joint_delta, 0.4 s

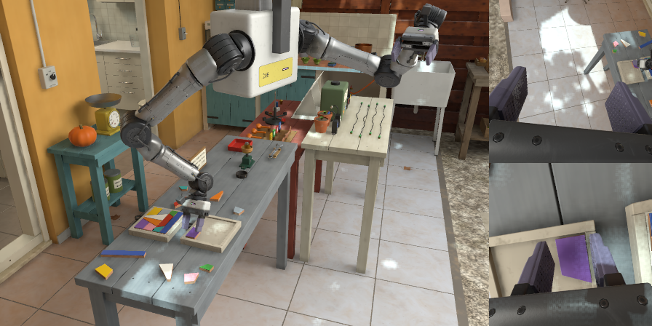R joints -47 35 -42 101 -37 -71 -33, -54 -327 919, 15 -50 -85, -96 -29 0, 44. L joints 62 31 -31 103 -80 88 -27, 517 105 1542, 1 -82 -57, -100 0 -1, 94. Torso joints 690. Base. Camera 946 -1262 1801, -57 71 -42, 78 62 -1

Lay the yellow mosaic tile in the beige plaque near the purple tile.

R435541592550606495590512 B500500500
